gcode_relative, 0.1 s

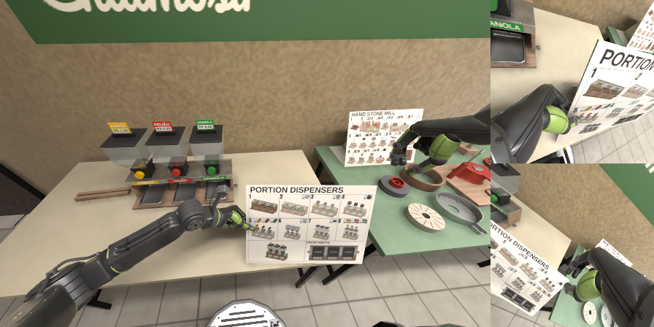R 329 -379 430, 0 0 -100, 100 0 0, 16, tips 15 31 124, 24 62 125, 6 62 125, -10 40 66, -21 39 60. L 365 -52 133, -37 -76 -54, -87 8 49, 0, tips 15 -39 124, 17 -51 125, 7 -44 67, -10 -40 59, -21 -40 54. Base. Head -5 43. Camera 104 -9 676, 73 -6 -68, -9 -100 0

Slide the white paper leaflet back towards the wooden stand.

T1 G91 G1 X0.0 Y0.0 Z0.0 A0.0 B0.0 C0.0 S15.9
T2 G91 G1 X0.4 Y4.7 Z0.0
